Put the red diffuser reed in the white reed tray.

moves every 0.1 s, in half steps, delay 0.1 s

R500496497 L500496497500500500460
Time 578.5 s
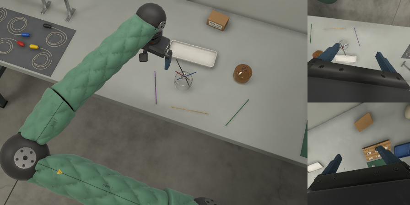C565 R674770441500600500589500453110e722735325 L499769412500600500411500546110e421724312

L506498498498502501460
L514502502495506504460
R502498496 L525508506493510508460e512518562
L536514510490516510460e517524581
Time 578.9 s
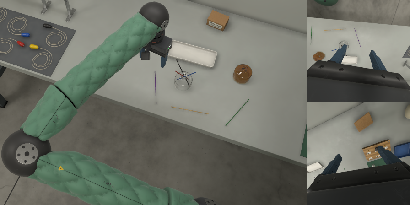C565 R674770441500600500588500453110e722735325 L501770413498600498413499549060e422724315

L541518513487518513472
L543516512486518514500
L543514509487518513500e551460567
L543516509487520513500e570428554
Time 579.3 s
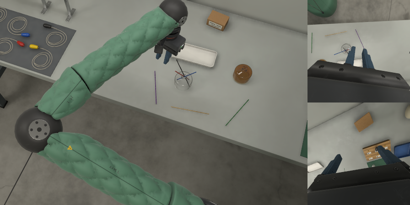C565 R674771441500600500589500454110e722735325 L510774416487599489420497560022e428724329

L546518512486522514500e593400551
L547520514484522513500e604404555
L551526515483522514500e602432569
L549532517483524517500e594462581
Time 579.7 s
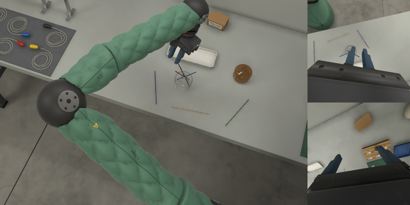C565 R674770441500600500588500453110e722735325 L520779420474594480432497573022e445704339

L543538515483524517500e587478582
L532538508486522514500e574488569
L516530500490516510500
L502518493494510505500
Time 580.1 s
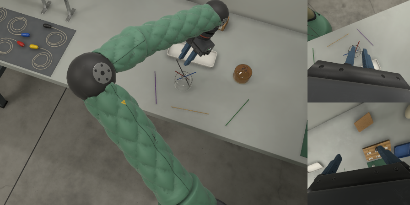C565 R674771441500600500589500454110e722734325 L529789423458587474447499585022e464698354

L499506493
L499498496500502500500
hold
L502496499
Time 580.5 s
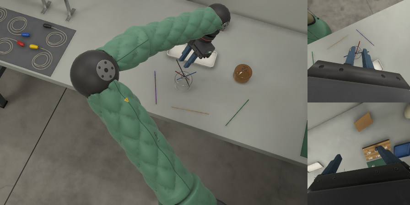C565 R674770441500600500588500453110e722734324 L528790422457586474449500586022e465698355

hold
hold
L501494494
hold
